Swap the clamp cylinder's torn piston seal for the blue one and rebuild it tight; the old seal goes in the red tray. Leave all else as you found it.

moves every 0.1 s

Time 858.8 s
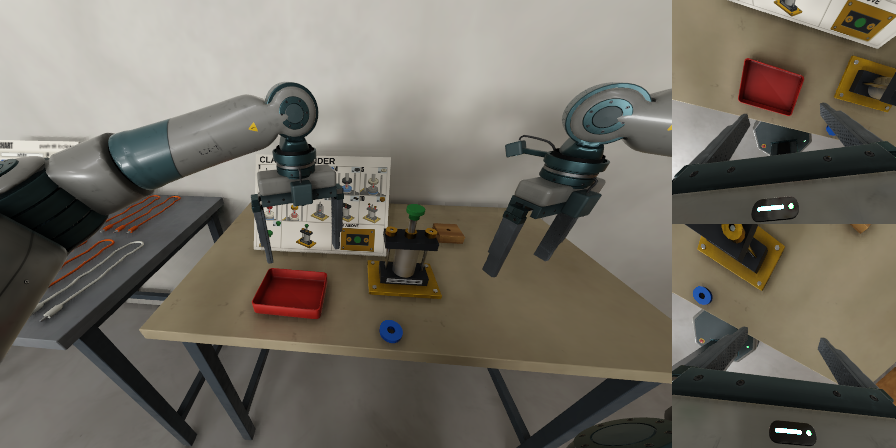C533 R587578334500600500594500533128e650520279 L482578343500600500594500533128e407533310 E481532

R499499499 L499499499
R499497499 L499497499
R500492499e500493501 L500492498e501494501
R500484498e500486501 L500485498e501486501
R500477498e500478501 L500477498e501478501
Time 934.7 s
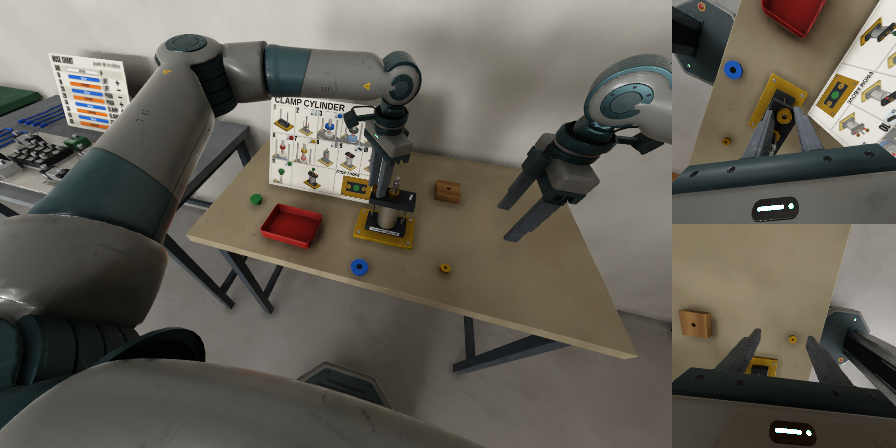C551 R592599330500600500473500404082e651537269 L525607365500600500464499593036e441536356 E516551

L499499499500564500500
L499499499500564500500
L499499500500563500500e502506501
L499499500499563500500
L499499499499563500500
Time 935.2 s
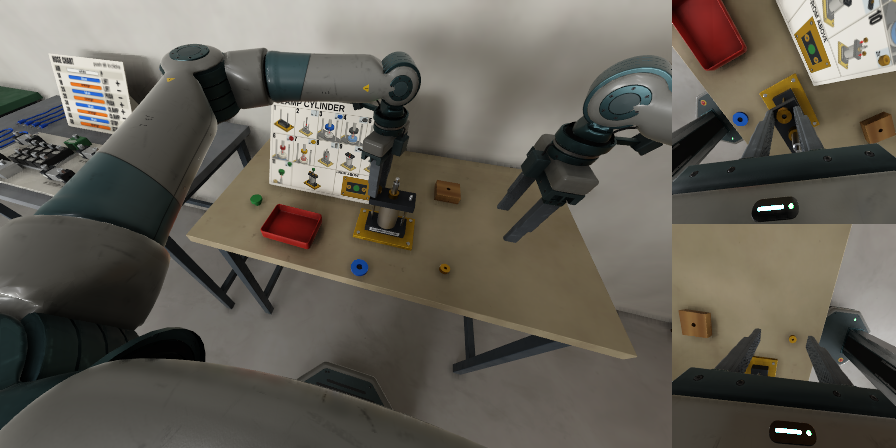C551 R592600330500600500473500404082e651538269 L525608365500600500566500575036e441539356 E516551

L498500499500564500500
L498499499500564500500
L498499499500564500500
L499499499500563500500e502503500
L499499499500563500500
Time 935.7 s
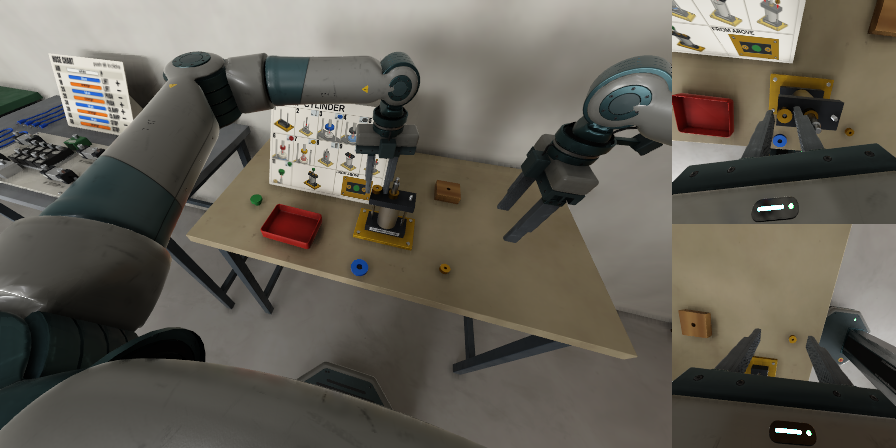C551 R592599330500600500473500404082e651537269 L525607365500600500599500487036e440542356 E516551

L499499499500563500500
L499499499500564500500
L499499499500564500500
L499499499500560500500
L499499499500542500500
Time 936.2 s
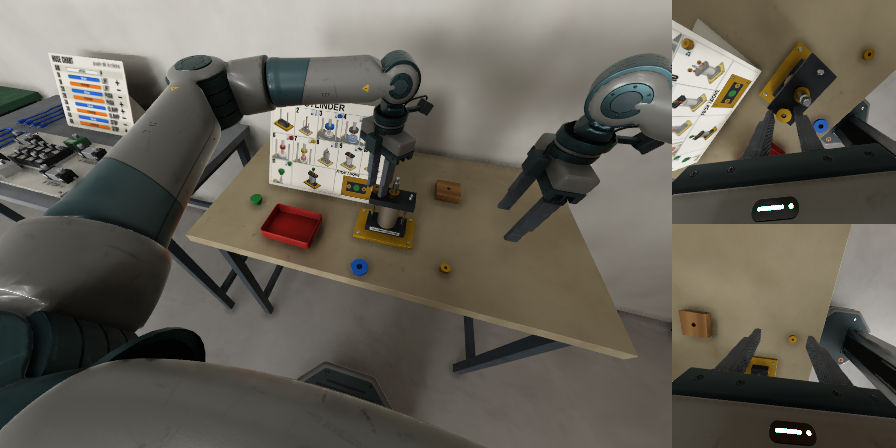C551 R592599330500600500473500404082e651537269 L525607365500600500547500412036e441543356 E516551

hold
hold
hold
hold
L499499499500500500464
hold
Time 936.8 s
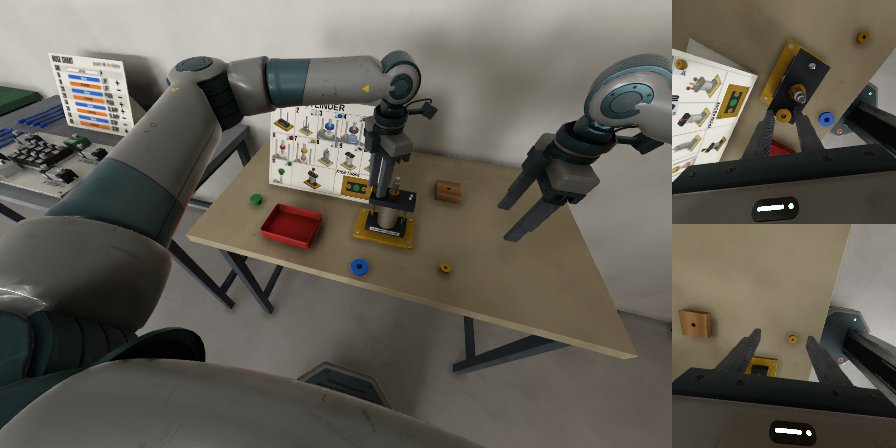C551 R592599330500600500473500404082e651537269 L525607365500600500537500407036e441544356 E516551

hold
hold
L499499499500488499500
L499499499500467499500e501498500
L499499499500449500500
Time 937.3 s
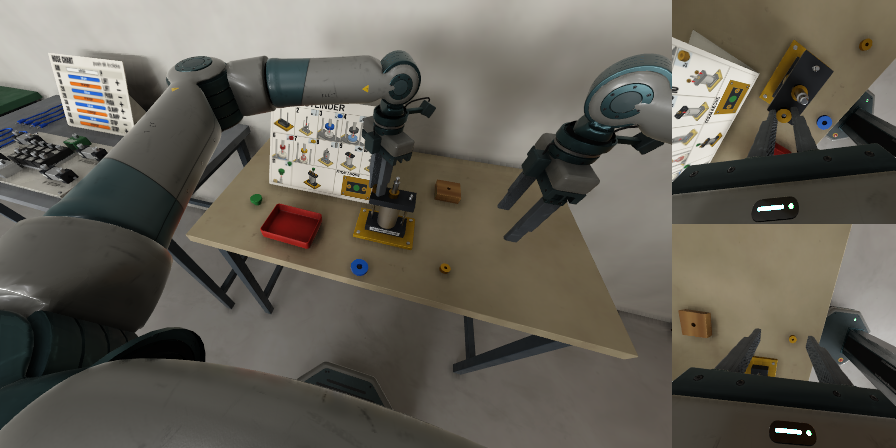C552 R592599330500600500473500404082e651537269 L525607365500600500551500414026e441543356 E516551

L499499499500440500500
L499499499500437500500
L498499499500436500500
L498499499500436500500e500494499
Re498500503 L498499500500437500500
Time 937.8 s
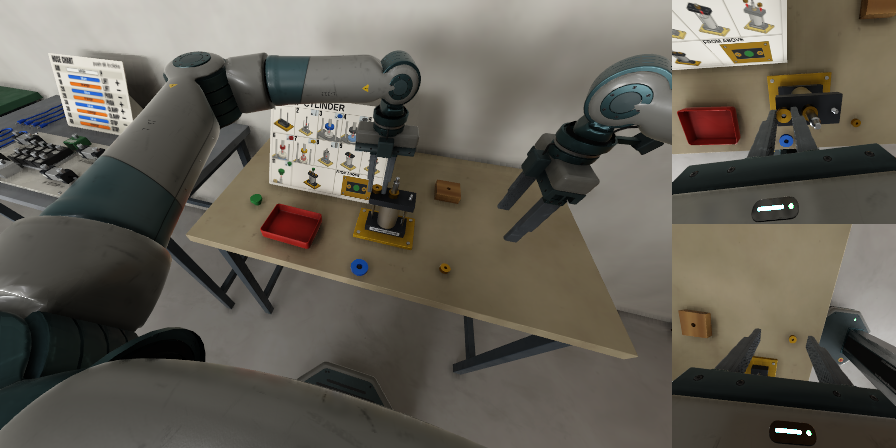C551 R592599330500600500473500404082e651537269 L525607365500600500600500491026e440541356 E516551

L498499500500437500500
L498499500500436500500
L498499500500436500500
L498499499500436500500
L497499499500436500500
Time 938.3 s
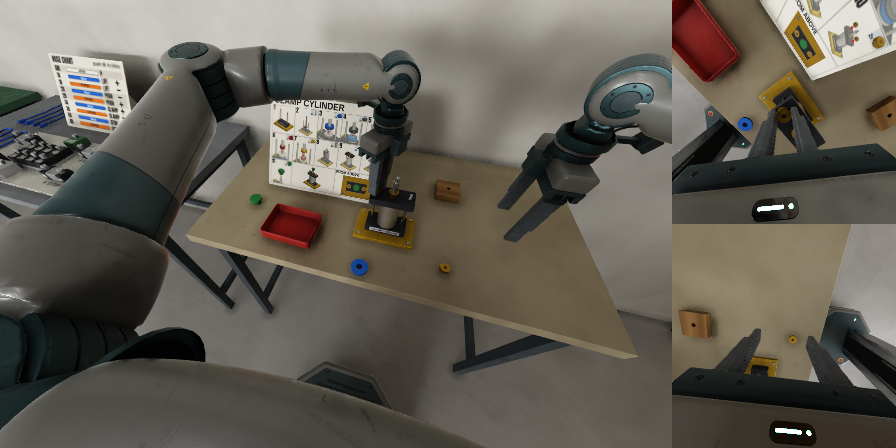C551 R592599330500600500473500404082e651537269 L525607365500600500563500578026e440539356 E516551

L497499499500436500500
L497499499500437500500
L497499499500437500500
L497499499500436501500
L497499499500436501500e503493499
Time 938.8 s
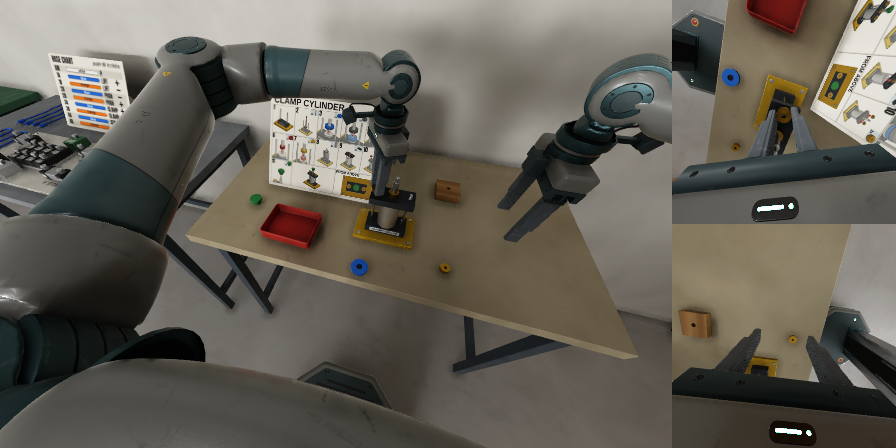C552 R592599330500600500473500404082e651537269 L525607365500600500480500598026e440537356 E516551

L497499498500436501500
L497499498500437500500
L497499498500437500500
L497499498500436500500
L497499498500436501500e504493499
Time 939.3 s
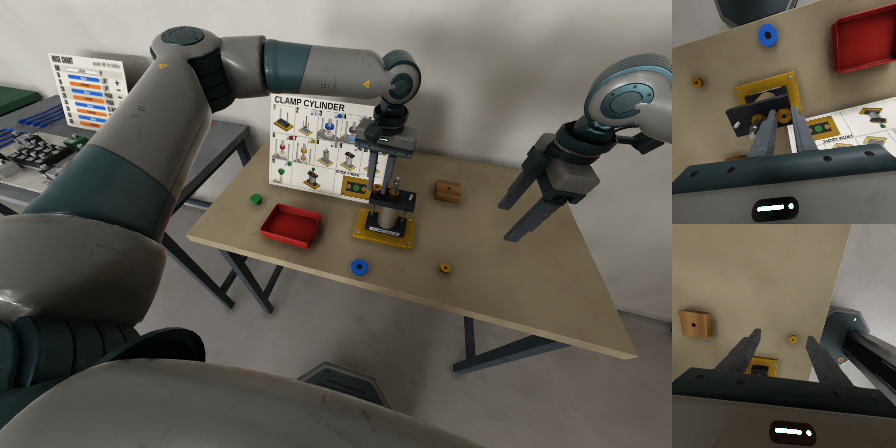C552 R592599330500600500473500404082e651537269 L525607365500600501404500528026e440534355 E516551

L497499498499436500500
L498499498499437500500
L498499498499437500500
L498499498500436500500e504491498
L498499498500436500500
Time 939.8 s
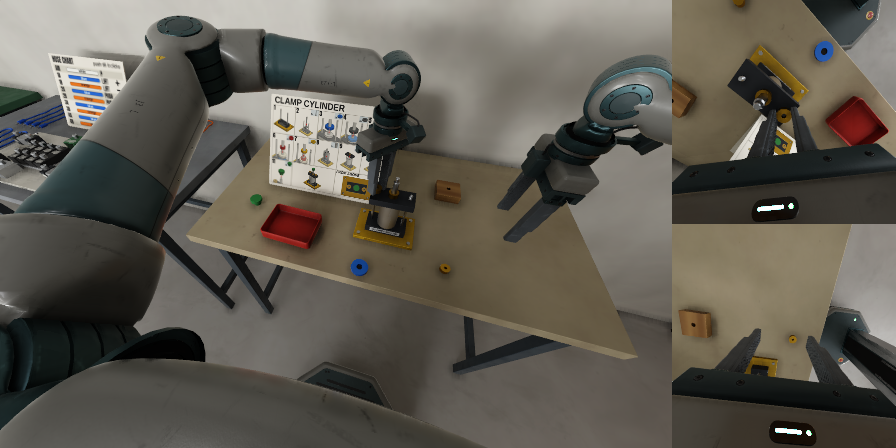C552 R592599330500600500473500404082e651537269 L525607365500600500423500436026e441530355 E516551

L498499498500448500500
L498499498500469500500
hold
hold
hold
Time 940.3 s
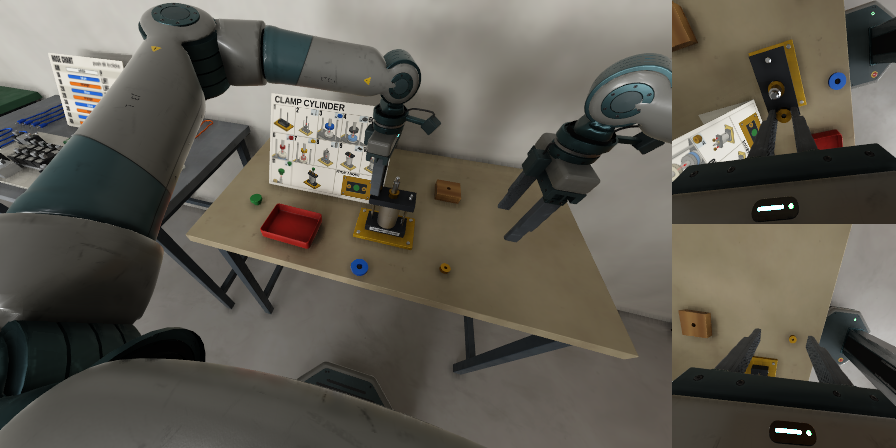C552 R592599330500600500473500404082e651537269 L525607365500600500461500408026e441528354 E516551

L499499498500500500515
L499499498500500500510
hold
hold
L498499500500504500500
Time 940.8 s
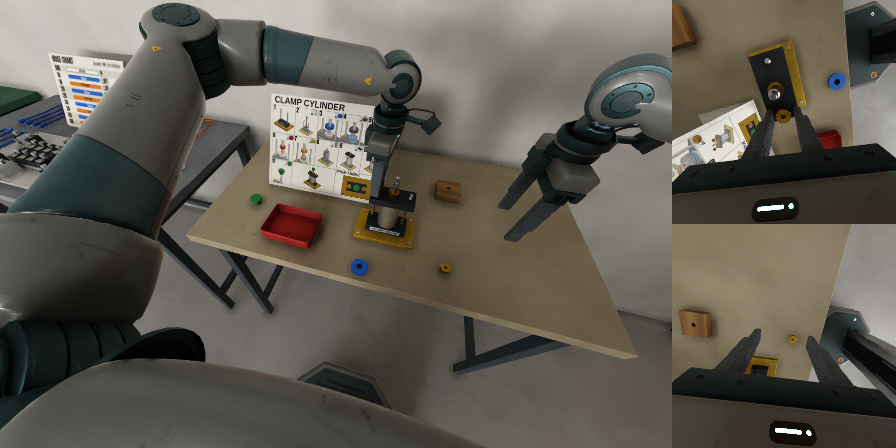C551 R592599330500600500473500404082e651537269 L525607365500600500461500408036e441528354 E516551

L498499500500522500500
L498499499500543500500
L499499499500558500500
L499499499500563500500
L499500499500563500500
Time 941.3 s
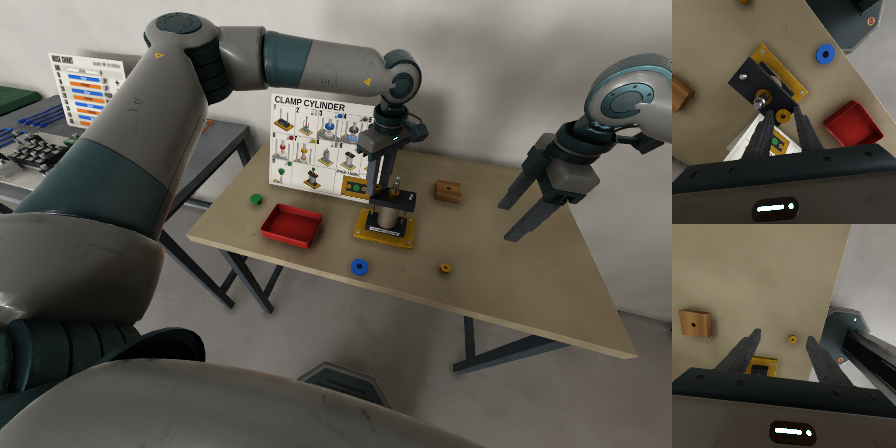C551 R592599330500600500473500404082e651537269 L525607365500600500415500447036e441531355 E516551

L499499499500563500500e500506501
L499499499500563500500
L499499499500564500500
L499499499500564500500
L499500500500564500500
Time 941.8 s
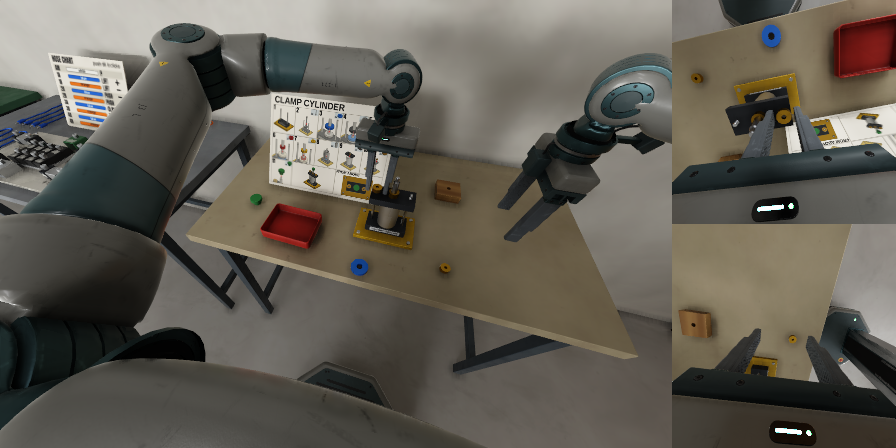C551 R592599330500600500473500404082e651537269 L525607365499600500409499541036e441533355 E516551

L498499500500563500500
L499499499500563500500
L499499499500564500500
L499500499500564500500
L499499499500564500500e501506501
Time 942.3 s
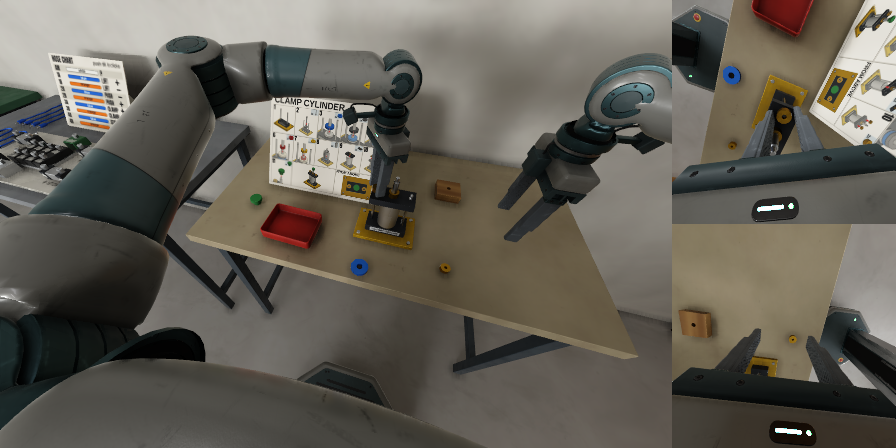C551 R592599330500600500473500404082e651537269 L525607365500600501484499599036e441537356 E516551

L499499499499563500500
L499499499499563500500
L499500499500563500500
L499499499500564499500
L498499499500564500500e499503500
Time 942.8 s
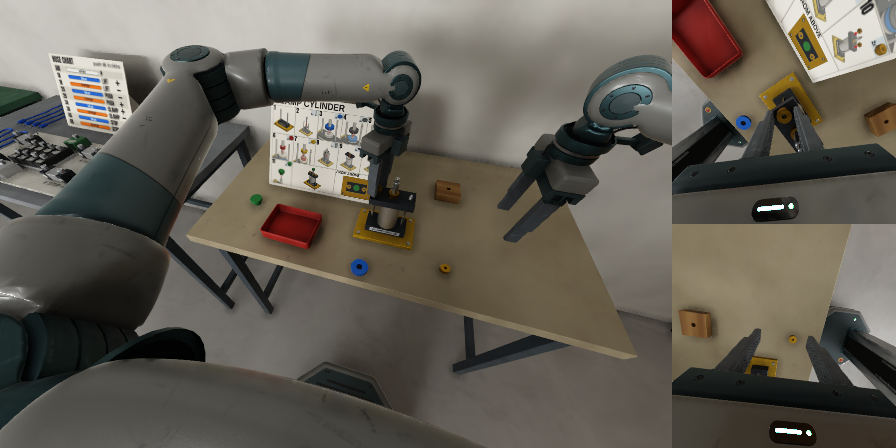C551 R592600330500600500473500404082e651537269 L525607365500600500573500569036e440540356 E516551

L498499499500564500500
L499499499500563500500
L499499499500563500500
L499499499500563500500
L499500499500564500500
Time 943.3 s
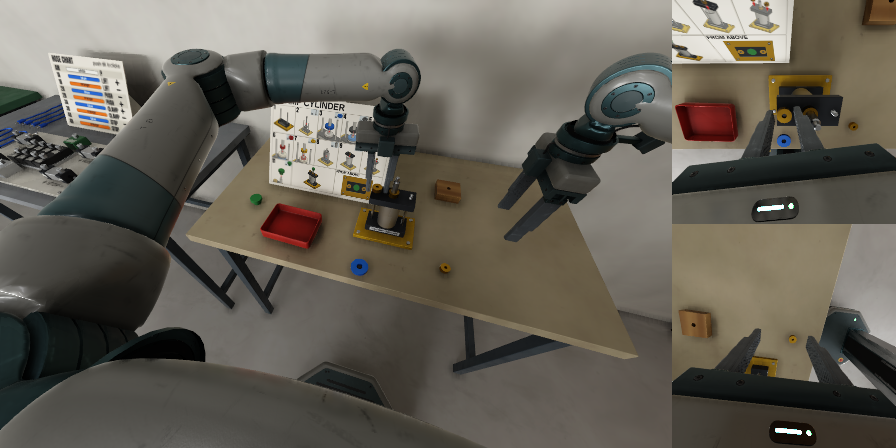C551 R592599330500600500473500404082e651537269 L525607365500600500597500478036e440541356 E516551

L499499499500564500500
L499499499500564500500
L499499499500560500500
L498499499500542500500e501500500
hold
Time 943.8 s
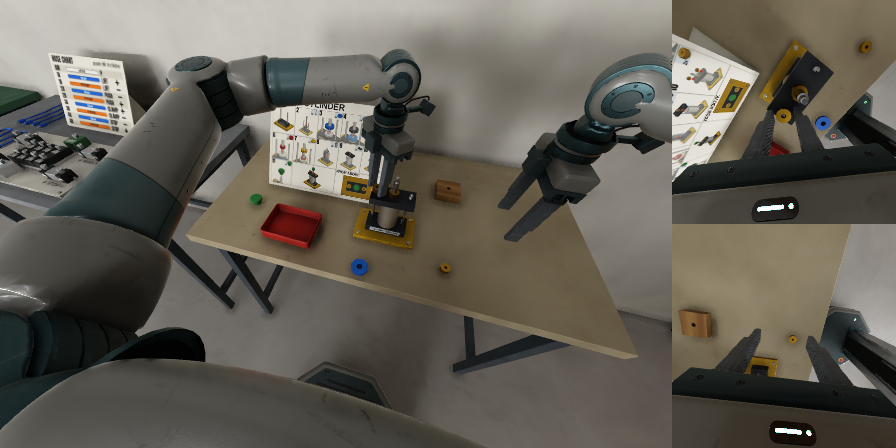C551 R592599330500600500473500404082e651537269 L525607365500600499542499409036e441543356 E516551

hold
hold
hold
L499499500500500500464
hold
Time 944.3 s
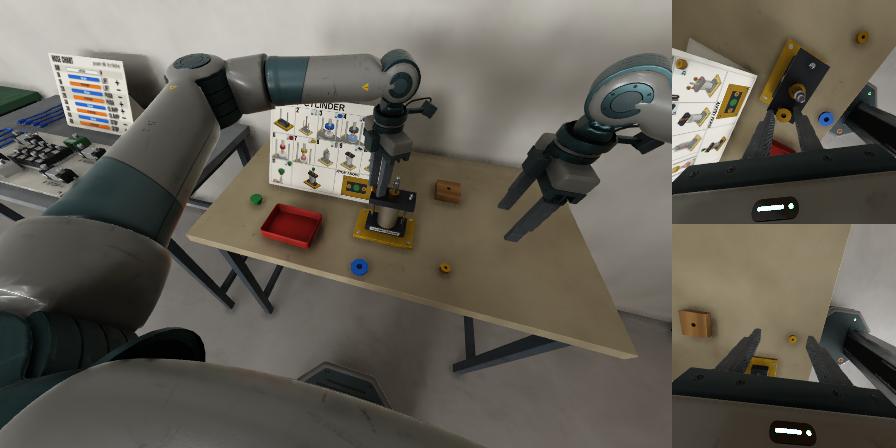C551 R592599330500600500473500404082e651537269 L525607365500600499537500407026e440543356 E516551

hold
hold
L499499499500488500500
L499499499501467500500
L499499499501449500500
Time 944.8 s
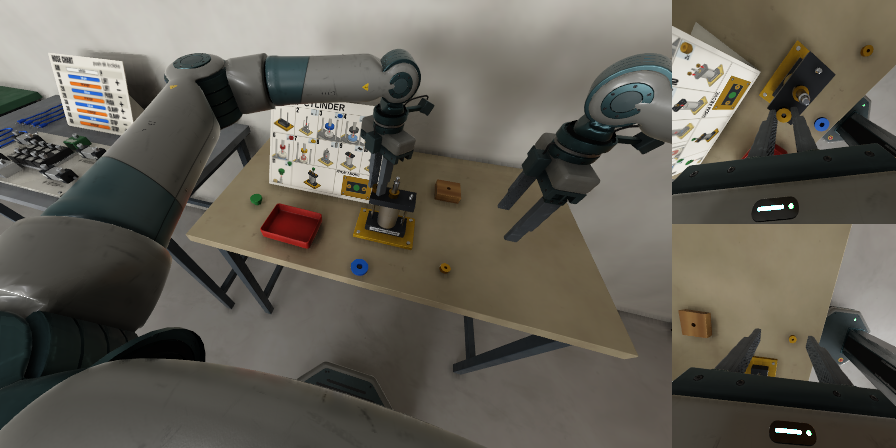C551 R592599330500600500473500404082e651537269 L525607365500600499550500414026e440542356 E516551

L499499499500440500500
L499499500500437500500
L499499500500436500500
L499499500500436500500
L498499500500436500500e502495500
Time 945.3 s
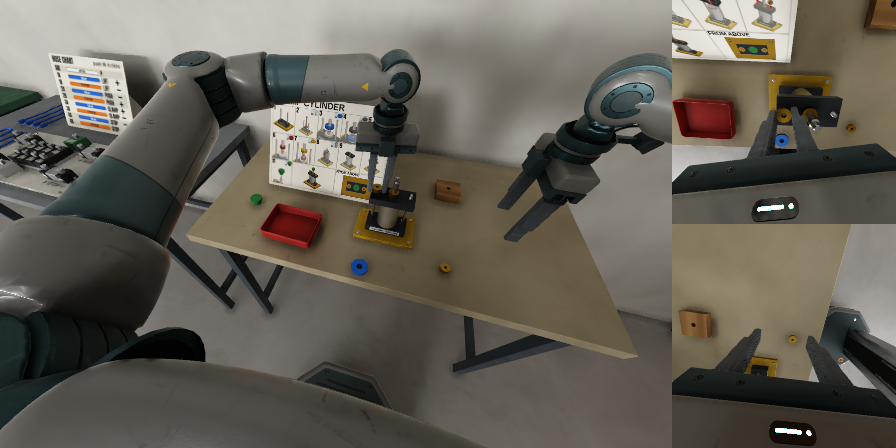C551 R592599330500600500473500404082e651537269 L525607365501600500600499491026e440542356 E516551

L498499500500436500500
L498499500500436500500
L498499500500437501500
L497499500500437501500
L497499500500436501500e503494499
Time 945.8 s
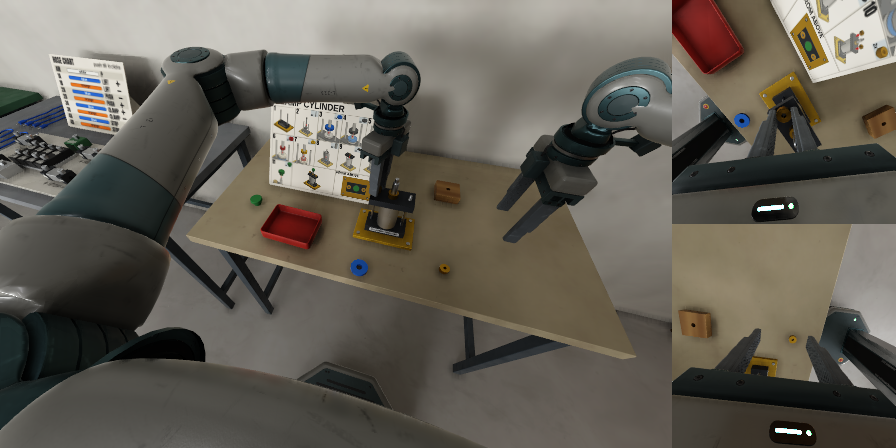C551 R592600330500600500473500404082e651537269 L526607365501600500555500584026e440540356 E516551

L497499500500436501500
L497499499500436501500
L496499499500437501500
L496499499500436500500
L496499499500436501500e502493499
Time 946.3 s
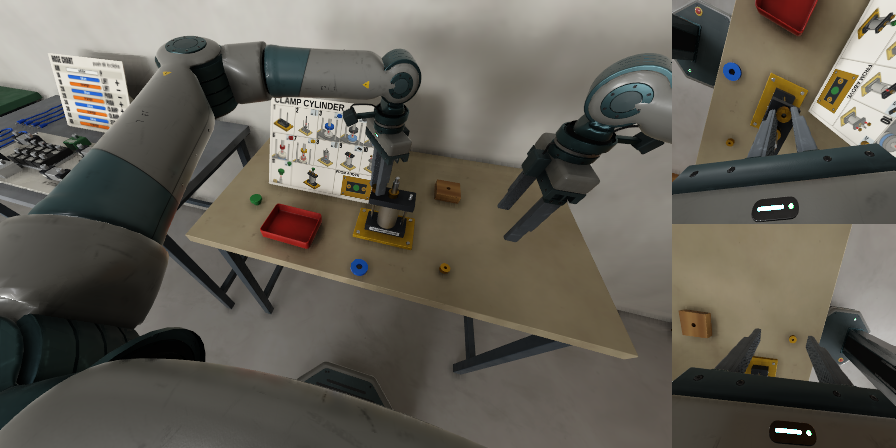C552 R592599330500600500473500404082e651537269 L526607365500600500470500595026e440537356 E516551

L496499498500436501500e503493499
L497499498500437501500e504493499
L497499498500437501500
L497499498499437500500
L497499497499436500500
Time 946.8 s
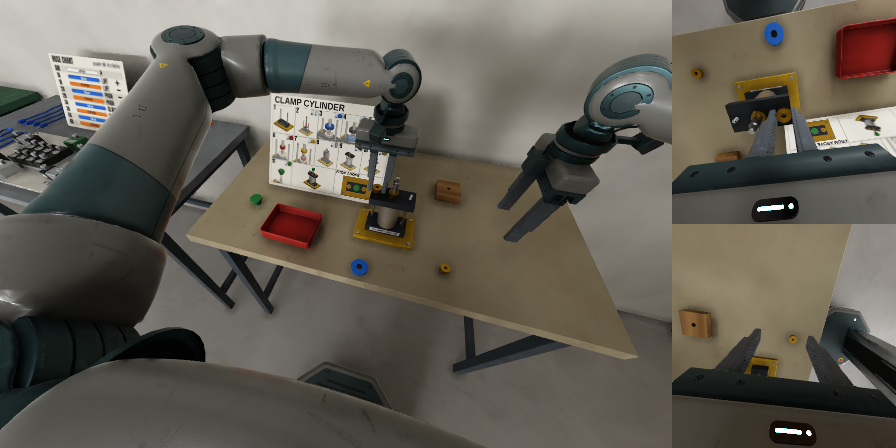C552 R592599330500600500473500404082e651537269 L525607365500600500402500519026e441534355 E516551

L497499497500436500500e503493499
L497499497500436500500
L498499497499437500500
L498499497499437500500e504491498
L498499497499437500500
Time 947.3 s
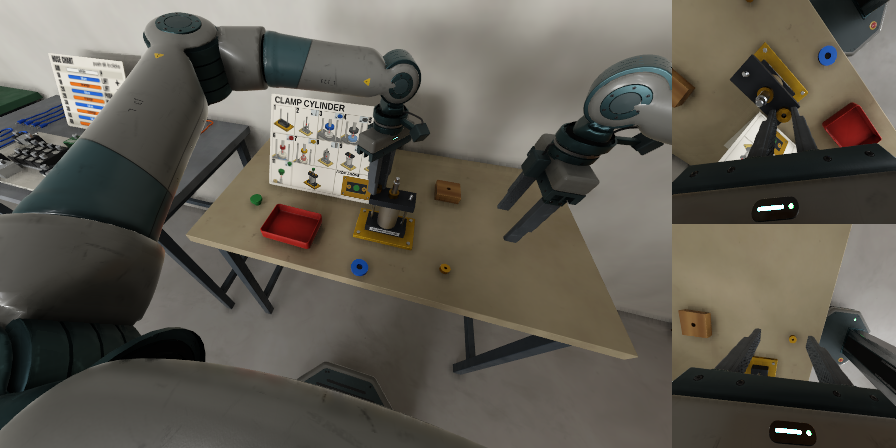C552 R592599330500600500473500404082e651537269 L525607365500600500430500429026e441530354 E516551

L499499497499448500500
L499499498500469500500
hold
L499499498500497500500
hold
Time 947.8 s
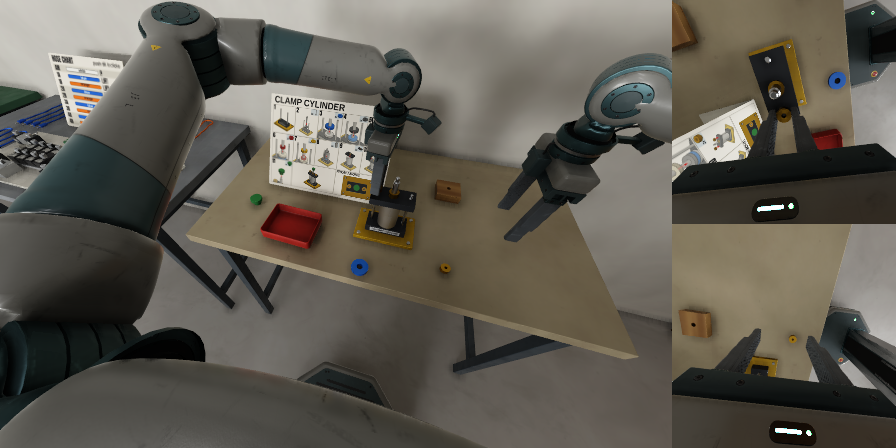C552 R592599330500600500473500404082e651537269 L525606365500600500461500408026e441527354 E516551

hold
hold
L499499498499500500515
L499499498499500500510
hold
hold
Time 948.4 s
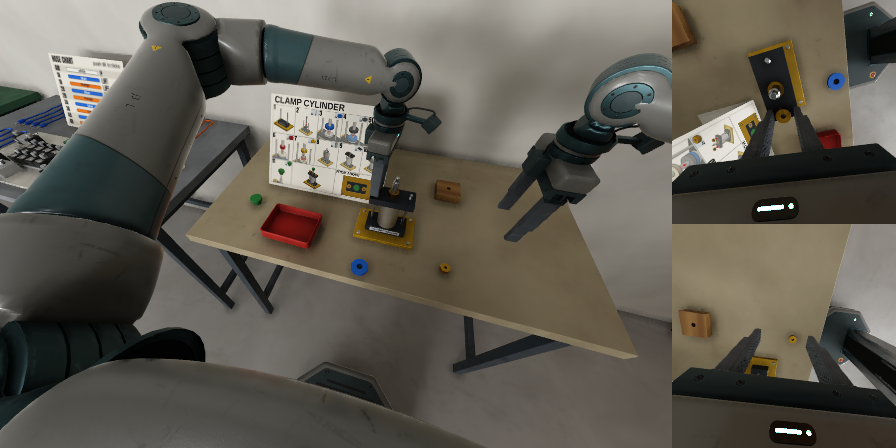C551 R592599330500600500473500404082e651537269 L525606365500600499461499408036e441527354 E516551

L499500499500512500500
L499499499500533500500
L499499499500552500500
L499499500500561499500
L498500500500563499500
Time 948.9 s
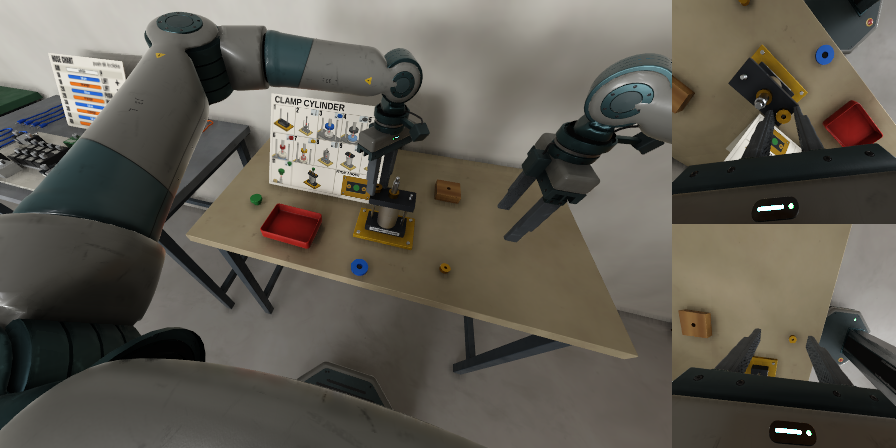C551 R592599330500600500473500404082e651537269 L525606365500600499415499447036e441530355 E516551

L498499500500563499500
L498499499501563500500
L499499499501564500500e501506501
L499500499500564500500
L499499499500564500500
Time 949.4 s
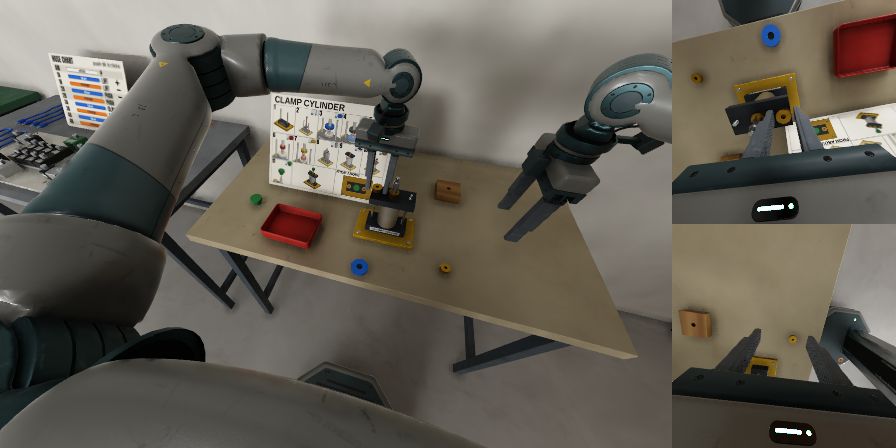C551 R592599330500600500473500404082e651537269 L525606365499600500409499541036e441533355 E516551

L499499499500563500500
L499499499500563500500
L499499499500563500500
L499500499500564500500
L499499499500564500500e501506501
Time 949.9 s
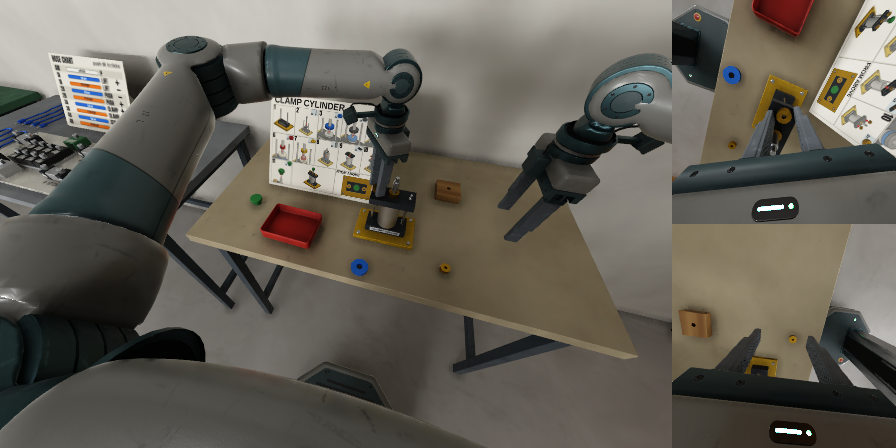C551 R592599330500600500473500404082e651537269 L525606365500600501484499599036e441537356 E516551

L498499499500564500500
L499499499500563500500
L499500499499563500500
L499499499499563500500
L499499499500564500500
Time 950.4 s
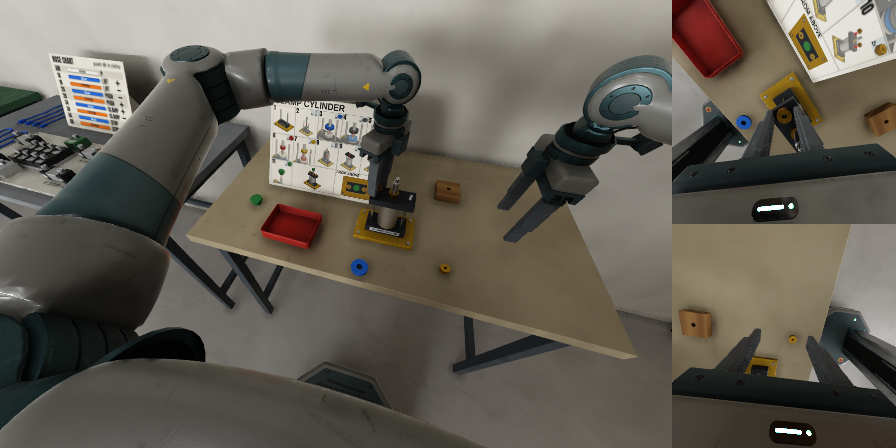C551 R592600330500600500473500404082e651537269 L525607365500600500573500569036e441540356 E516551

L499499499500564500500
L499499499500564500500e501503500
L499499499500563500500
L498499499500563500500
L498499499500564500500
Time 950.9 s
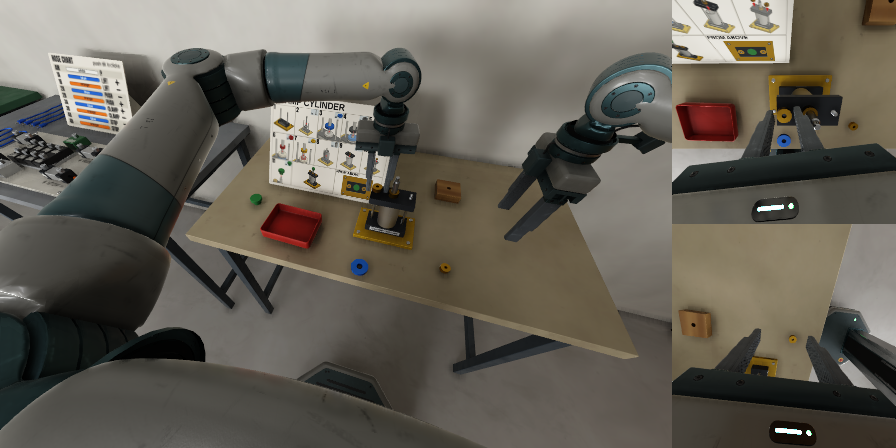C551 R592599330500600500473500404082e651537269 L525606365500600500597500478036e440541356 E516551

L498500499500564500500
L499499499500564500500
L499499499500563500500
L499499499500552500500
L499499499500531500500
